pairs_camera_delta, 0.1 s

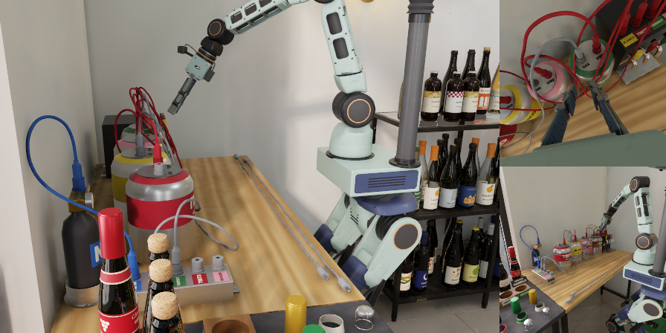R -243 -195 1551, -54 81 21, 4 -22 97, 31. Base. Camera 551, 0 -96 -29

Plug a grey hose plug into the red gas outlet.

position x=+56 y=+9 z=-17 rotation rx=-5.0 ry=+7.1 rz=-7.8 | base forward=+0 left=+0 turn_left=+0.0
